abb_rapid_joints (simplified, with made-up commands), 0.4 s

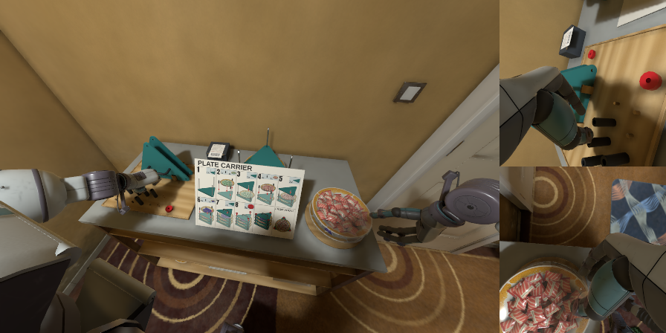R joints 80 73 -86 120 81 -73 152, 534 -293 158, 18 68 -71, -18 -69 -70, 48, tips 21 24 153, 30 92 154, 6 93 155. L joints 98 110 -123 124 14 -32 31, 384 636 95, 16 50 -85, -95 31 0, 14, tips 21 -33 154, 23 -82 155, 9 -54 93. Torso joints 556. Base. Head 22 46. Camera 121 30 707, 65 26 -72, 37 -93 0
T_ROB_R: MoveAbsJ [80.1,73.0,-86.2,120.4,80.8,-73.0,152.3], v10, fine, tool0;
T_ROB_R: g_MoveTo 48.2;
T_ROB_R: Set_thumb [21.2,23.8,153.5];
T_ROB_R: Set_index [29.8,92.5,154.5];
T_ROB_R: Set_middle [5.9,92.5,154.5];
T_ROB_L: MoveAbsJ [97.5,110.4,-123.4,124.1,14.3,-31.6,30.8], v10, fine, tool0;
T_ROB_L: g_MoveTo 14.5;
T_ROB_L: Set_thumb [21.3,-33.4,153.5];
T_ROB_L: Set_index [23.0,-82.2,154.7];
T_ROB_L: Set_middle [8.6,-54.4,93.0];
Set_torso [555.5];
Set_base [0.0,0.0,0.0];
Set_head [22.0,45.7];

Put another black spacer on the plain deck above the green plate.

T_ROB_R: g_MoveTo 48.4;
T_ROB_R: Set_thumb [21.3,23.6,153.5];
T_ROB_L: MoveAbsJ [97.9,110.2,-124.1,123.8,13.7,-31.6,31.4], v10, fine, tool0;
T_ROB_L: Set_thumb [21.1,-33.5,153.5];
T_ROB_L: Set_index [22.5,-82.6,154.9];
T_ROB_L: Set_middle [8.6,-54.4,93.3];
Set_base [0.1,-0.2,0.0];
